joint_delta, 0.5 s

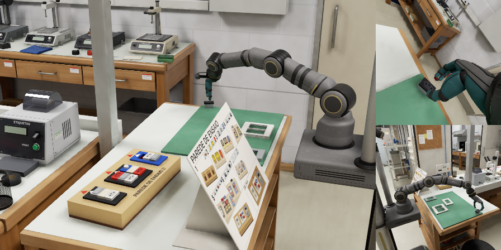R joints 17 62 -14 45 -18 49 55, 622 -309 63, 0 0 -100, 38 -92 0, 37, tips 12 14 104, 17 64 105, 4 64 105. Torso joints 585. Base. Camera 33 1747 793, 30 -88 -38, -95 -32 0

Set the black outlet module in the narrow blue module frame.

R493529491499496483526497t500502500i500497500m500497500 B500500500
